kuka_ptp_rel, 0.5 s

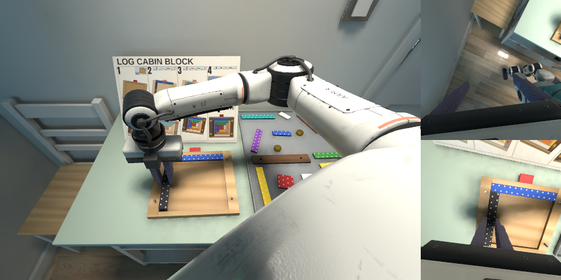R joints 78 28 -89 100 -101 87 104, 436 -90 46, 0 0 -100, -53 -85 0, 22. L joints 33 121 -10 124 126 -96 24, 260 402 307, 0 0 -100, 0 -100 0, 128. Torso joints 357. Base. Head -34 48. Camera 135 -44 524, 55 -38 -74, -56 -83 0

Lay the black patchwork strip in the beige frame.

R: PTP_REL {A1 -1.08, A2 -0.29, A3 -0.68, A4 -0.77, A5 -1.13, A6 -1.09, A7 -0.27}
R: GRIP(0.3)
